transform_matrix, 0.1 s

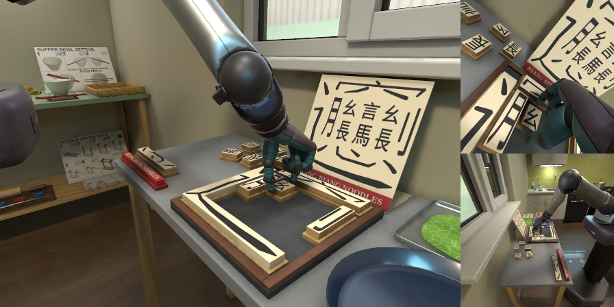R 529 -148 44, 0 0 -100, 100 1 0, 31, tips 15 15 125, 15 79 126, 6 43 72, -10 40 64, -21 39 57. Base. Camera 146 -486 288, 56 75 -35, 80 -60 -1
matrix: -0.010 1.000 0.000 0.529 1.000 0.010 -0.002 -0.148 -0.002 0.000 -1.000 0.044; gripper: 0.031; thumb: 0.015 0.015 0.125; index: 0.015 0.079 0.126; middle: 0.006 0.043 0.072; ring: -0.010 0.040 0.064; little: -0.021 0.039 0.057
base: 0.000 0.000 0.000

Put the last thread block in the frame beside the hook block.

matrix: -0.151 0.988 0.007 0.545 0.988 0.151 -0.039 -0.132 -0.040 0.001 -0.999 0.070; gripper: 0.034; thumb: 0.015 0.013 0.124; index: 0.015 0.081 0.126; middle: 0.006 0.044 0.074; ring: -0.010 0.040 0.065; little: -0.021 0.039 0.059
